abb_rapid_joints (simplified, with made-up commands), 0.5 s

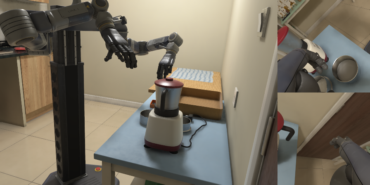R joints 24 106 -67 104 73 -100 75, 453 -36 365, 2 -1 -100, 100 4 2, 96, tips 15 -36 106, 21 129 108, 4 130 108, -13 131 104, -30 124 85. L joints 107 82 -76 104 120 -92 -67, 297 381 239, 0 0 -100, -37 93 0, 46, tips 15 -16 124, 24 -77 125, 6 -77 125, -10 -40 66, -21 -39 60. Torso joints 545. Base. Camera 1133 -525 516, -72 63 -29, 65 76 5
T_ROB_R: MoveAbsJ [24.2,105.8,-67.0,104.5,73.4,-100.4,74.7], v10, fine, tool0;
T_ROB_R: g_MoveTo 96.0;
T_ROB_R: Set_thumb [14.9,-36.4,106.2];
T_ROB_R: Set_index [21.2,129.4,107.5];
T_ROB_R: Set_middle [4.0,130.2,108.3];
T_ROB_R: Set_ring [-12.6,130.7,104.5];
T_ROB_R: Set_little [-30.2,123.8,85.0];
T_ROB_L: MoveAbsJ [106.6,81.5,-76.3,103.7,120.0,-92.1,-67.4], v10, fine, tool0;
T_ROB_L: g_MoveTo 46.0;
T_ROB_L: Set_thumb [15.3,-16.0,124.2];
T_ROB_L: Set_index [23.8,-77.0,125.2];
T_ROB_L: Set_middle [5.8,-77.1,125.3];
T_ROB_L: Set_ring [-9.6,-39.9,66.1];
T_ROB_L: Set_little [-21.1,-39.3,59.7];
Set_torso [544.8];
Set_base [0.0,0.0,0.0];

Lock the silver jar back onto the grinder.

Stop;
